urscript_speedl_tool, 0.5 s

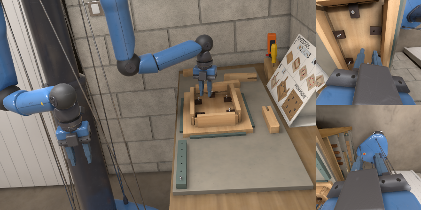R -324 586 860, 0 100 0, -99 0 -10, 40. L 130 623 1322, -3 100 1, -94 -4 35, 25. Base. Camera 753, -6 44 89, 99 13 0

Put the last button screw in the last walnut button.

speedl(in_tool([0.000, 0.000, 0.000, 0.00, 0.00, 0.00]), a=5) # right
rq_move(147) # right
speedl(in_tool([0.277, -0.018, 0.002, 0.02, -0.02, 0.83]), a=5) # left
rq_move(188) # left
set_base([0.000, 0.000, 0.000])
